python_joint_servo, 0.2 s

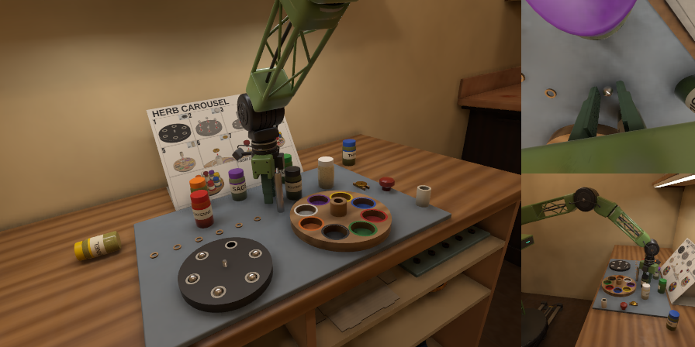R joints 0 71 59 0 50 -52, 1108 -5 13, 0 0 -100, 79 -61 0, 27. Torso joints 816. Base. Camera 512 274 372, 84 -37 -39, -44 -89 -11
arm.servo_j([0.004, 1.240, 1.031, -0.002, 0.873, -0.912])
arm.gripper.move(0.027)
torso.move(0.816)
base.move(0.000, 0.000, 0.000)

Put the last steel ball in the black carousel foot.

arm.gripper.move(0.013)
